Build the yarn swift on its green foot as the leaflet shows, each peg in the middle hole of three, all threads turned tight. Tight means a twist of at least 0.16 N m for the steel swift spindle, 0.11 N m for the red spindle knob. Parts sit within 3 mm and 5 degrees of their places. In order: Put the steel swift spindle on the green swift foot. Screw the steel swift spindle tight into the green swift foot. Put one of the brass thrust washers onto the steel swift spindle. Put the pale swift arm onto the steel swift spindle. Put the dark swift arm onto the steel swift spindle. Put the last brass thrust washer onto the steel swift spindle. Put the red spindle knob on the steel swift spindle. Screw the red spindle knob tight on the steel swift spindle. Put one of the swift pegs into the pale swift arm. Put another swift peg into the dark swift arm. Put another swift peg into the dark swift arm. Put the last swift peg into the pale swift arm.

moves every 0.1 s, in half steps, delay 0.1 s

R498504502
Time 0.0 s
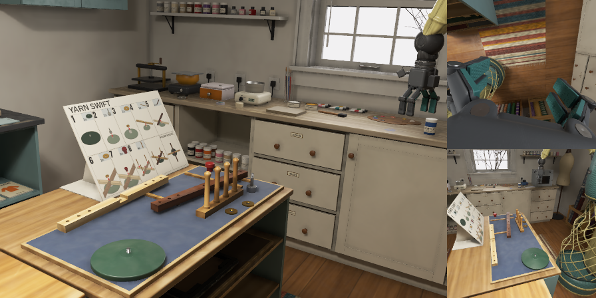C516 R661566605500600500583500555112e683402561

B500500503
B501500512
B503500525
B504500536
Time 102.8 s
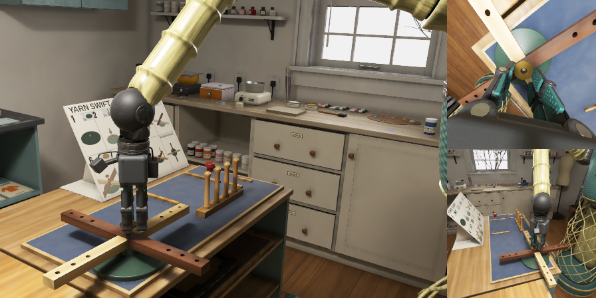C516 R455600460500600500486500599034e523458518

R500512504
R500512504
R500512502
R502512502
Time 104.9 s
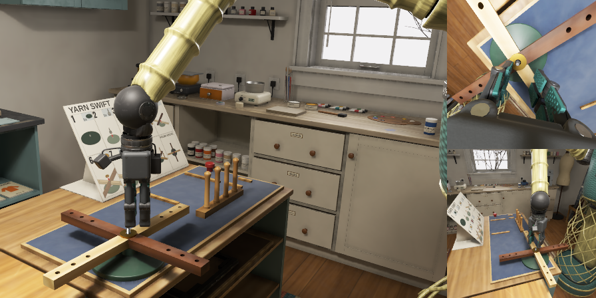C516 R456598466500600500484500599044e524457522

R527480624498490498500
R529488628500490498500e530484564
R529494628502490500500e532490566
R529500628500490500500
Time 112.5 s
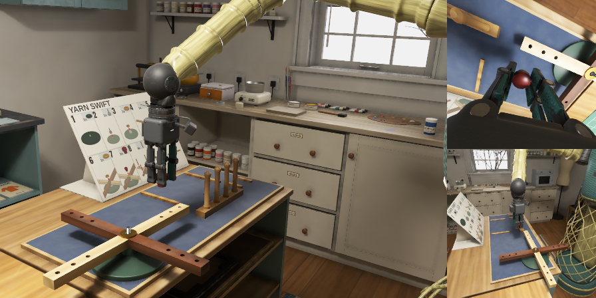C516 R462591502500600500461500408031e542470565

R465502376498430502500e456510431
R469504380498430502500e458514430
R474508394498436502500e460514428
R481512411498444502500e464518430
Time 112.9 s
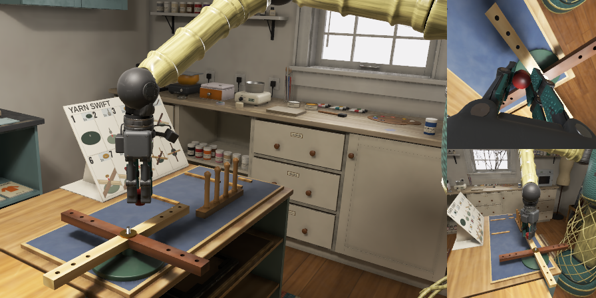C516 R454592473500600500514500401031e531475549

R491514439498458502500e471518440
R504514470498474502500e475522449
R504510494498488502500
hold
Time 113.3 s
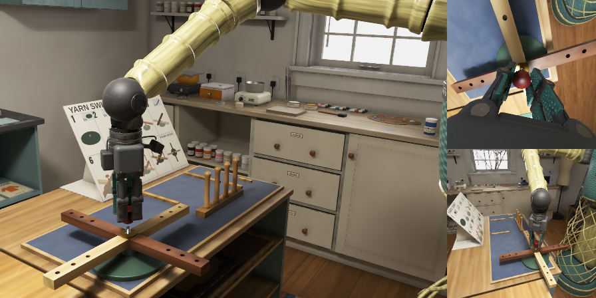C516 R451595460500600500541500409031e526479541

R496508498
hold
hold
hold
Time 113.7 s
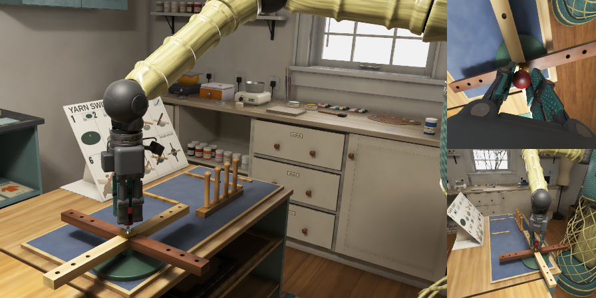C516 R451596459500600500541500409031e525480540

hold
hold
hold
hold
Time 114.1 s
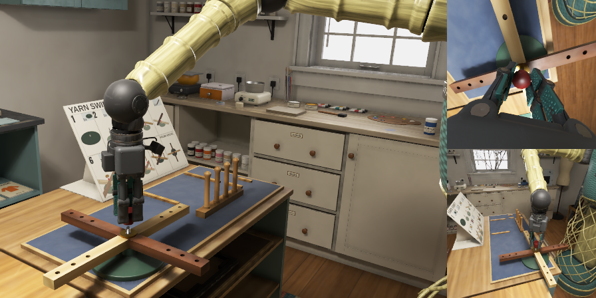C516 R451596460499600500541500409031e526480541

R498504498
R500502500
R502500502
hold
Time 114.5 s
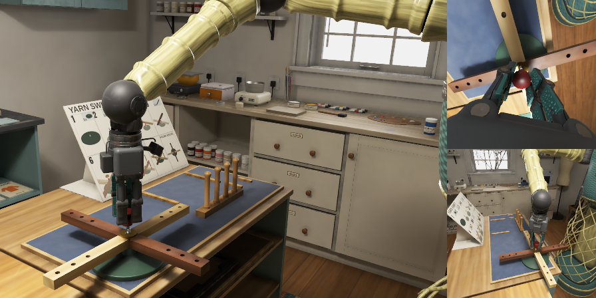C516 R451596459500600500541500409031e526480540

hold
hold
R500504502
R502506504
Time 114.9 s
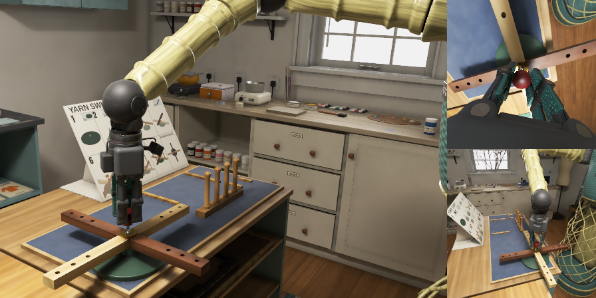C516 R451596459500600500541500409031e526480540

R502508504
R502510504
R500512502
R500512502
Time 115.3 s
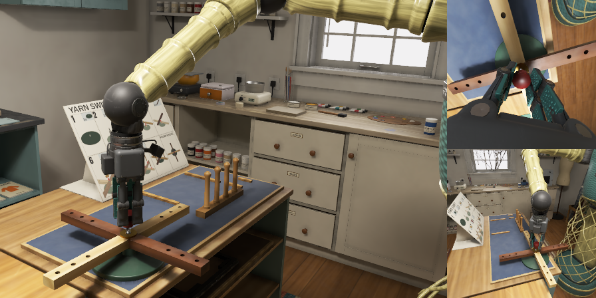C516 R451597460500600500541500409031e525480540

R500512502
R502514502
R502514502
R500510502
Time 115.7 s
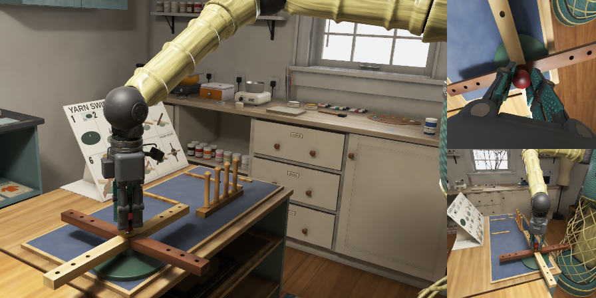C516 R451599460500600500541500409031e525482540

hold
R500504500
hold
hold
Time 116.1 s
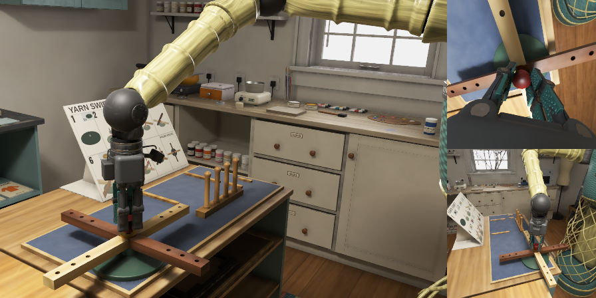C516 R451600460500600500541500409031e525482539

R500504500500544500500e488496465
R500504500500588500500
R500504500500602500500e486484455
R500504500500602500500
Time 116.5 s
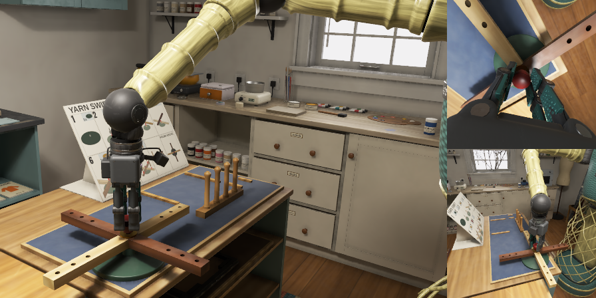C516 R451600460500600500500500400031e525480538

R500504500500602500500e487482453
R500504500500604500500
R500504500500604500500e487480449
R500504500500602500500
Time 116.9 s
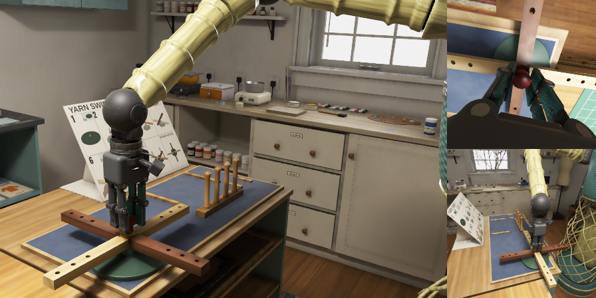C516 R451600460500600500436500423031e524475534

R500504500500602500500e487480445
R500504500500604502500
R500502500500604502500e487480443
R500502500498602500500
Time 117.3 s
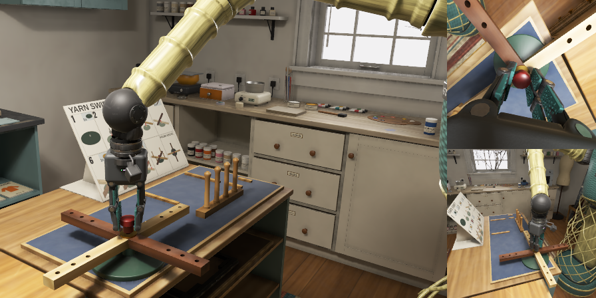C516 R451600460500600500400500501031e523469529

R500502500498602500500
R500502500500602500500
R500502500500602500500e490476429
R500502500500602500500
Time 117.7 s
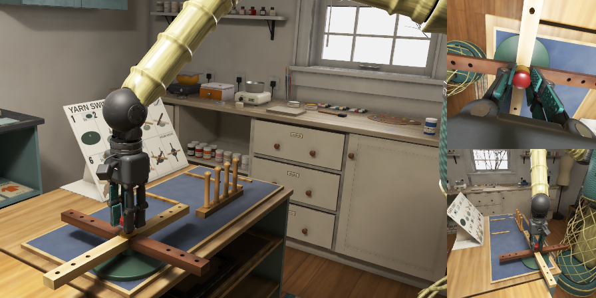C516 R451600460500600500430500572031e523463522

R500502502500602500500e492478427
R500502502500602500500
R500502500500602500500
R500502500500602500500e494484420
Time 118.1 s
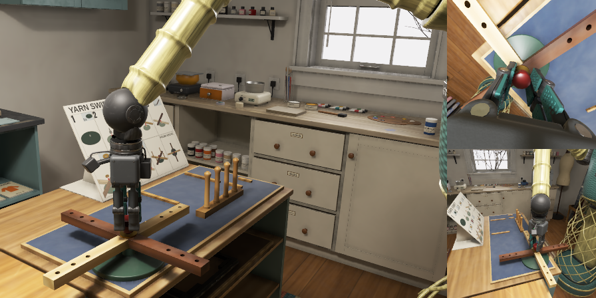C516 R451600460500600499502501600031e522457512

R500502502500602500500
R500502502500602500500
R500502502500602500500
R500502502500596500500e500492420
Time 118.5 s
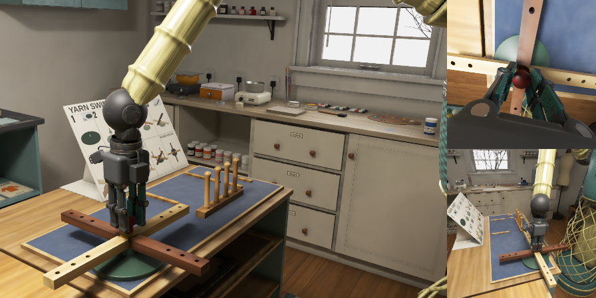C516 R451600460500600499572500569031e523452500

R498502502500558500500
R500502502500518500500
hold
hold
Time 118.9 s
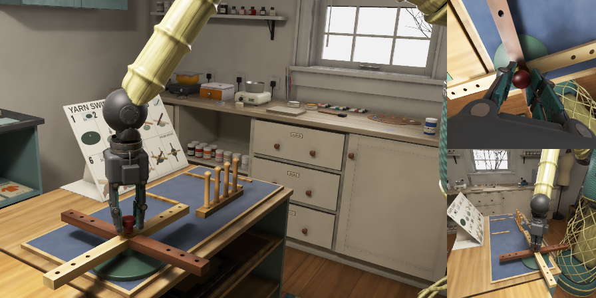C516 R451601460500600500592500539031e523450493

hold
R500502502500500500513
R500502502500498500500
hold
R500502502500490500500
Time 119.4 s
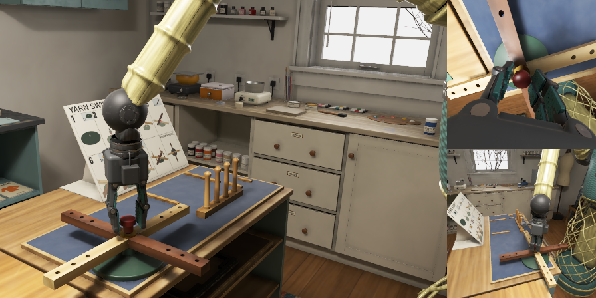C516 R451601460500600500592500539042e523450493

R500502504500454500500
R500502504500416500500
R502502504498400500500e492526534
R502502504498398500500
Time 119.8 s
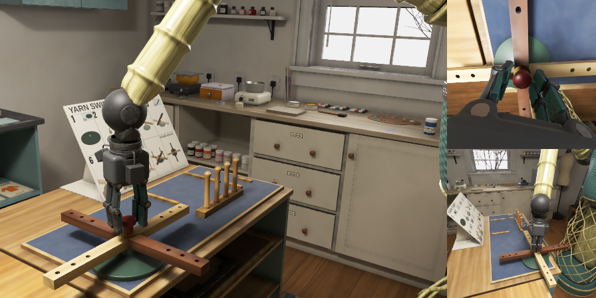C516 R451600459500600500573500569044e523451498

R500504504500398500500e492532528
R500504502500398500500
R500502500500400500500e493534522
R500502502500400500500
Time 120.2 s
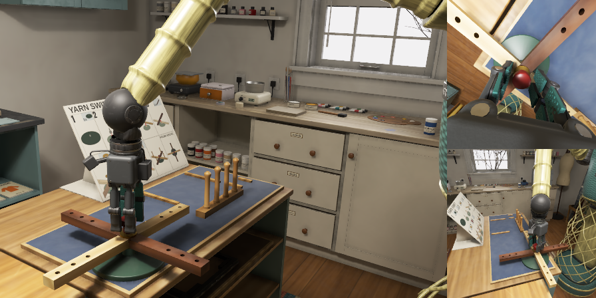C516 R451600460500600500512500599044e522456511

R500502504500398500500
R502504502500398500500e493538516
R502504502500398500500
R502504502500398500500
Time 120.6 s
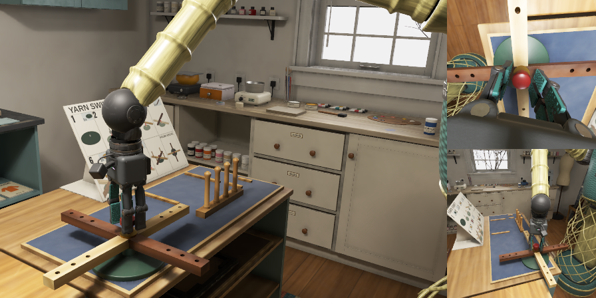C516 R451600460500600500431500573044e522463521

R500502502500398500500e494534506
R500502502500398500500
R500504504500400500500e494536504
R500504502500400500500
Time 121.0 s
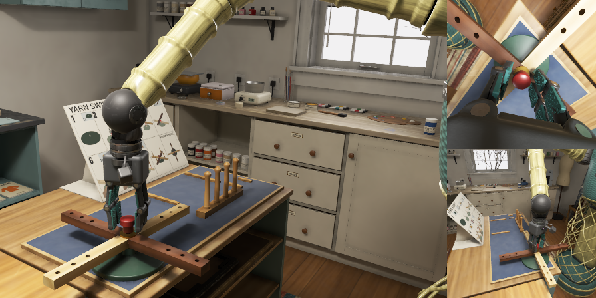C516 R451600460500600500400500502044e523469528

R502504502498398500500
R500502502500398500500e494530496
R500502502500398500500
R500502502500398500500e493526490
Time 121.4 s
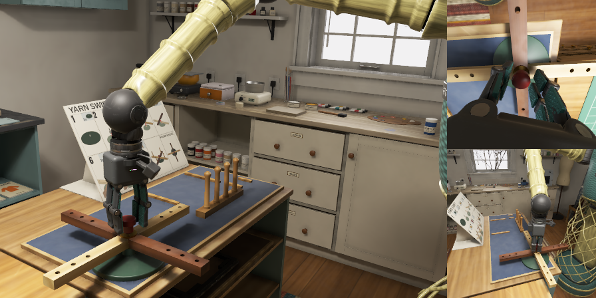C516 R451600460500600500421500438044e524475534

R500502502500398500500
R502504502500406500480e491526485
R500502502500442500500
hold
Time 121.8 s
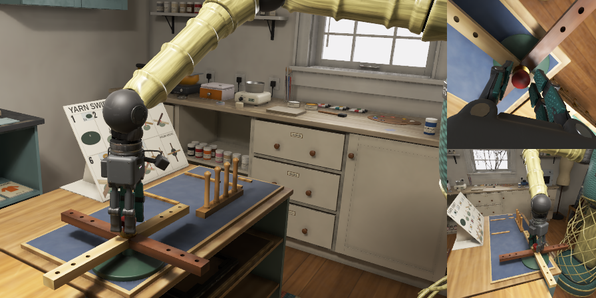C516 R451600460500600500496500400042e524480538

hold
R502504500500510500500
R502504500498546500492
R500504500498584500500e486492459
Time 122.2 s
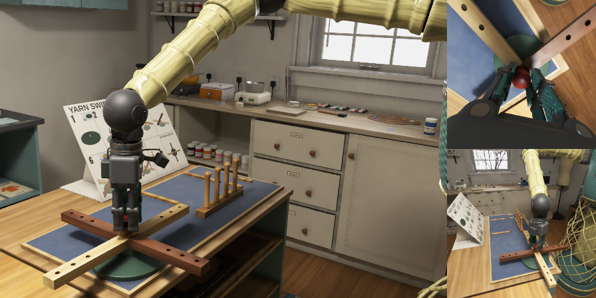C516 R451600460500600500501500400031e525480538

R500504500500600500500
R500504500498604500500e487482453
R500504500498604500500
R500504500500602500500e487482449
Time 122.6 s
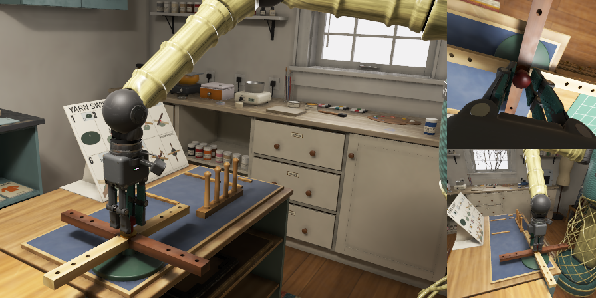C516 R451600460500600500436500423031e524476535

R500504500500602502500
R500502500500604502500e487478445
R500502500500604500500
R500502500500604500500
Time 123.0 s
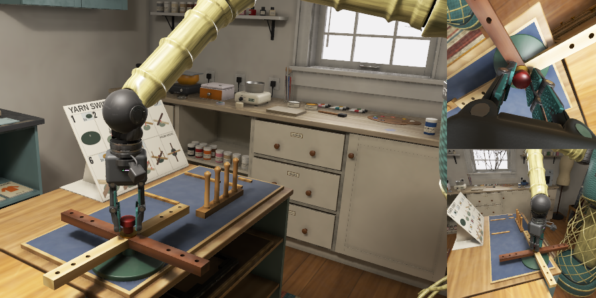C516 R451600460500600500400500491031e523471530

R500502500500604502500e489474437
R500502500500602502500
R500502500500602500500
R500502500500604500500e490478429
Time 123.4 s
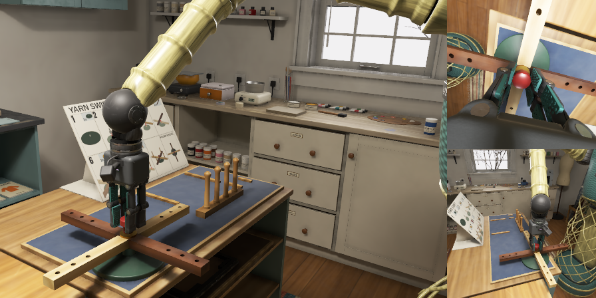C516 R451601460500600500423500564031e523464523

R500502500500604500500
R500502500500604500500
R500502502500604500500e494478422
R500502500500602500500
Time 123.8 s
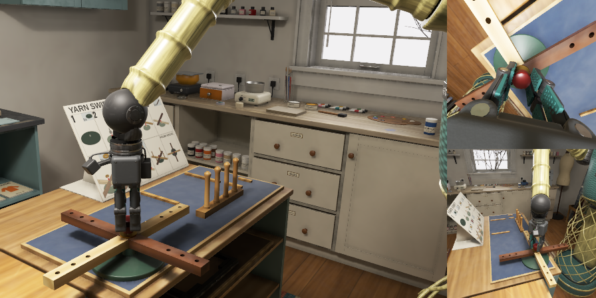C516 R451601460501600500482500598031e522458513

R498502502500602500500
R498502502500602500500e497486418
R498502502500602500500
R498502502500602500500
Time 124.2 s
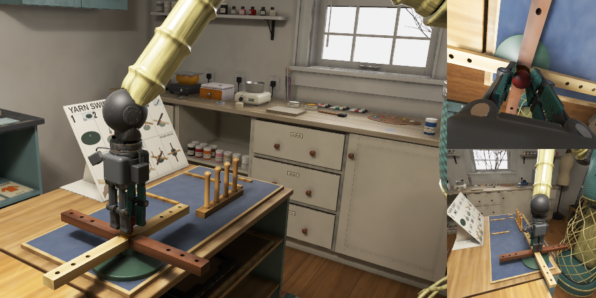C516 R451601460501600499565500576031e522453502

R500502502500602502500e503490412
R498502502500596502500
R498502502500560500500
hold
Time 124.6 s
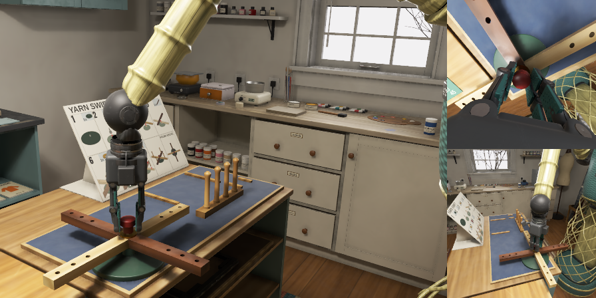C516 R451601460500600499600500509031e523449490

hold
R500502502500500500500
hold
hold
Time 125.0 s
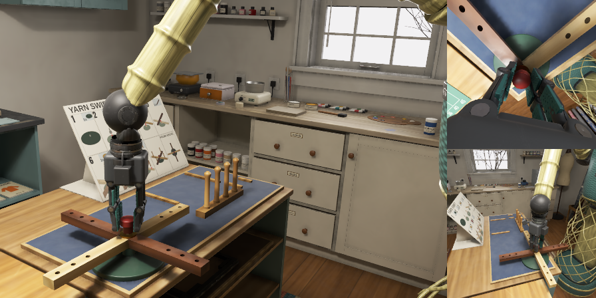C516 R451601460500600499600500500031e523449488

hold
R500502502500498500512
R500502502500496500500
R500502502500496500500
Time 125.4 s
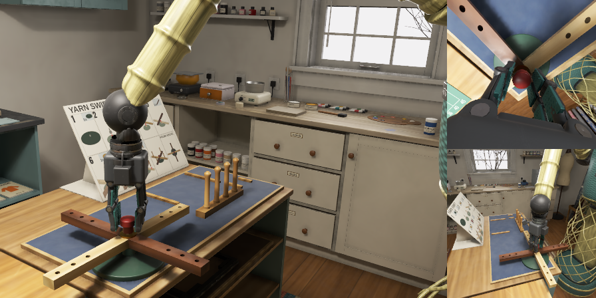C516 R451601459500600499600500501043e523449488

R500502504500490500500
R500502504500454500500
R500502504500418500500
R502502504500402500500e492522528
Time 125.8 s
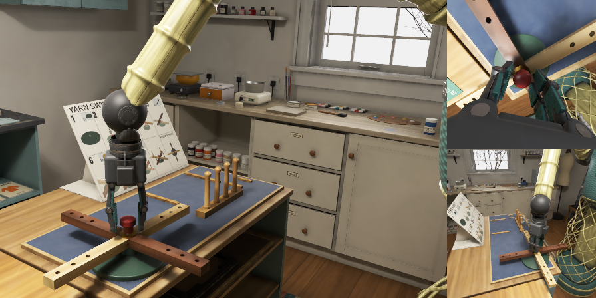C516 R451601459500600499599500517043e523449490

R502504502500400500500
R500502502500400500500
R500502502500400500500e492530530
R502504502500400500500
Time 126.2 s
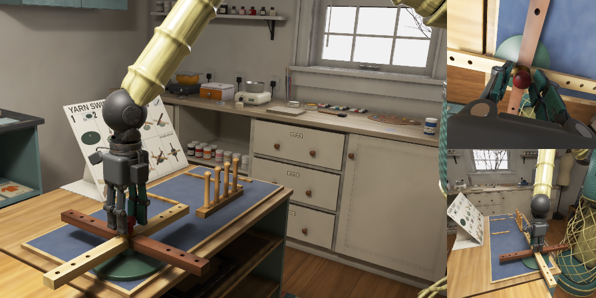C516 R451601459500600500551500586043e522453502

R500504504498400500500
R500502502498400500500
R500502502500400500500e493536522
R500502502500400500500
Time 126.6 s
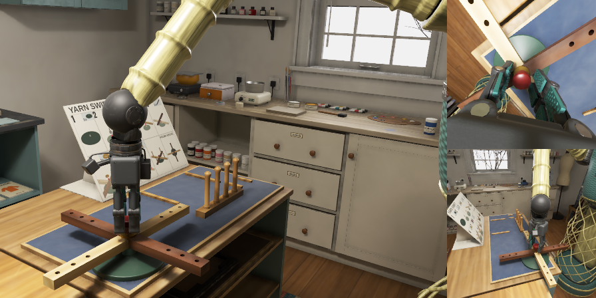C516 R451601459500600499476501597043e522458514

R502504502500400500500
R500504502500400500500e494534508
R502504502500400500500
R500502502500400500500e494536506
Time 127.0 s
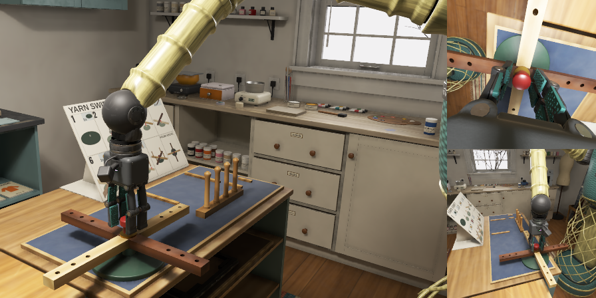C516 R451601460500600500415500553043e522465523

R500502502500400500500
R500502504500400500500
R502504502500400500500e494532500
R502504500500400500500
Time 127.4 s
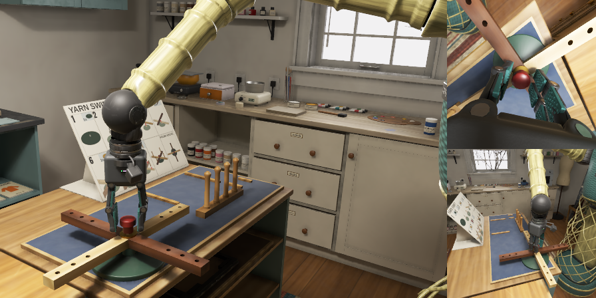C516 R451601460500600500401500488043e523471529

R500502504500400500500e492530494
R500502504500400500500
R500502502500398500500e492532492
R502504500500398500500
